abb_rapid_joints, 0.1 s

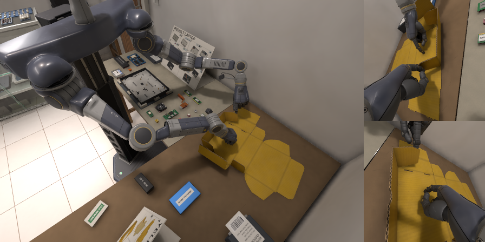R joints -12 64 -75 36 63 -45 1, 586 139 16, -7 -5 -100, 69 72 -8, 0, tips 33 78 94, 29 110 121, 5 40 64, -10 37 59, -22 37 55. L joints 50 54 -50 53 70 -79 -83, 572 369 58, 12 12 -99, -42 91 6, 0, tips 33 -78 94, 28 -110 121, 5 -41 64, -10 -37 59, -22 -38 54. Torso joints 602. Base. Camera 648 -389 805, -32 53 -78, 87 50 -2
T_ROB_R: MoveAbsJ [-12.1,64.4,-75.5,35.8,63.4,-45.1,1.4], vmax, fine, tool0;
T_ROB_R: g_MoveTo 0.0;
T_ROB_R: Set_thumb [32.5,78.2,94.0];
T_ROB_R: Set_index [28.7,109.9,120.9];
T_ROB_R: Set_middle [5.3,40.4,64.1];
T_ROB_R: Set_ring [-10.1,37.1,59.0];
T_ROB_R: Set_little [-21.6,37.4,54.7];
T_ROB_L: MoveAbsJ [50.4,53.9,-49.8,53.3,69.9,-79.0,-83.1], vmax, fine, tool0;
T_ROB_L: g_MoveTo 0.0;
T_ROB_L: Set_thumb [33.1,-77.9,94.4];
T_ROB_L: Set_index [28.0,-109.8,121.4];
T_ROB_L: Set_middle [5.3,-40.6,64.4];
T_ROB_L: Set_ring [-9.9,-37.4,58.6];
T_ROB_L: Set_little [-22.1,-37.6,54.3];
Set_torso [602.2];
Set_base [0.0,0.0,0.0];

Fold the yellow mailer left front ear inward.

T_ROB_R: MoveAbsJ [-14.7,64.8,-75.3,31.5,64.8,-47.0,-0.3], vmax, fine, tool0;
T_ROB_R: Set_thumb [32.9,77.4,94.0];
T_ROB_R: Set_index [28.7,104.9,122.9];
T_ROB_R: Set_middle [5.3,40.4,64.0];
T_ROB_R: Set_ring [-10.2,37.3,58.7];
T_ROB_R: Set_little [-21.3,37.4,54.7];
T_ROB_L: MoveAbsJ [45.2,59.2,-52.0,49.3,67.5,-83.0,-77.8], vmax, fine, tool0;
T_ROB_L: Set_thumb [33.1,-77.8,94.4];
T_ROB_L: Set_index [28.0,-111.2,120.9];
T_ROB_L: Set_middle [5.2,-40.6,64.3];
T_ROB_L: Set_ring [-10.0,-37.3,58.2];
T_ROB_L: Set_little [-21.9,-37.6,54.3];
